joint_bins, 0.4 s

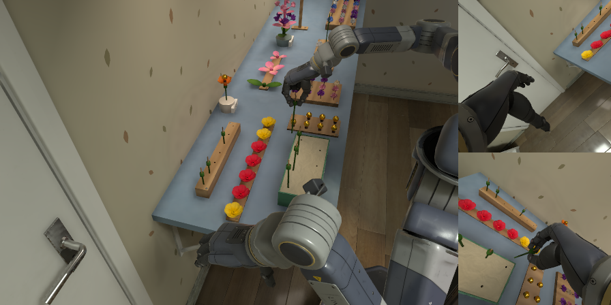R joints 58 75 -86 107 55 -67 36, 510 -190 209, 1 0 -100, 97 25 1, 8, tips 15 34 124, 24 57 126, 6 56 125, -10 40 65, -21 39 58. L joints 90 52 -37 119 67 -111 -4, 334 421 303, 0 0 -100, -100 0 0, 96, tips 15 12 123, 21 -106 124, 4 -106 125, -13 -107 122, -28 -104 102. Torso joints 590. Base. Camera 148 676 872, 43 -59 -69, -84 -54 -6

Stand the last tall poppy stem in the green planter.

143 123 121 149 121 126 134 12 128 128 128 128 128 128 128 128 128 128 128 128 128 128 128 128 127 127 128 127 128 128 255 128 128 128 128 128 128 128 128 128 128 128 128 128 128 128 129 128 128 128
